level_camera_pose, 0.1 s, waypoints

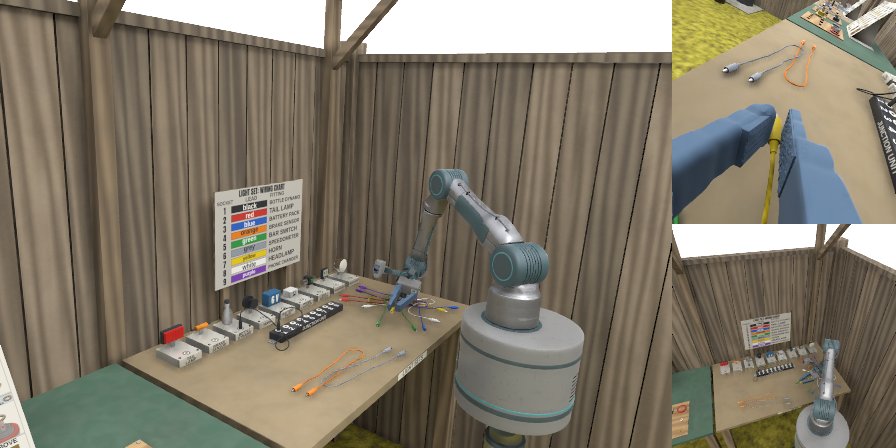R 233 695 1691, -43 36 -83, -90 -11 42, 10. Base. Camera 1619, 1 23 97, 100 -5 0
R558674673457536417410489542010 B500500500

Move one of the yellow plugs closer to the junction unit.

R545671674444536426418488556006 B500499500
